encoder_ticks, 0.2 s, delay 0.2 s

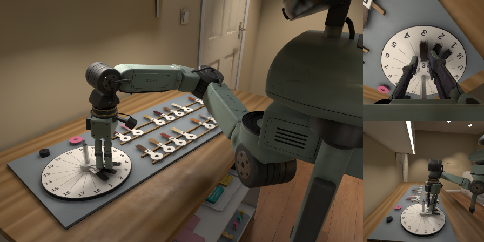R joints 44 101 -72 116 -75 98 -136, 639 122 57, 6 3 -100, -52 86 -1, 25. Torso joints 575. Base. Camera 120 564 518, 46 -76 -45, -85 -53 3
2546,3202,1227,3365,1196,3162,499,25,575,0,0,2048

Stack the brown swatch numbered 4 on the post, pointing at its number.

2550,3213,1239,3360,1210,3170,517,30,575,0,0,2048
